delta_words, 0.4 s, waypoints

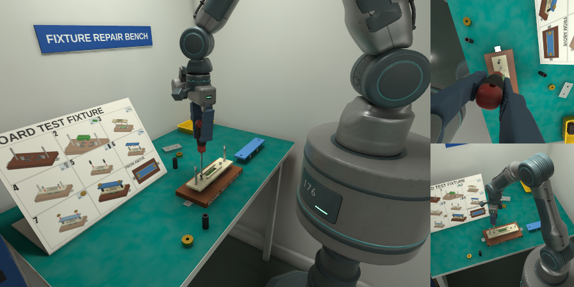R -47 280 650, -1 100 -1, -50 0 87, 30. Base. Camera 483, 0 43 90, 100 0 0

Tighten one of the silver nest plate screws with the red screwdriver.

R up 6 near 1 ccw 3 tipright 1 close 9 B500500500
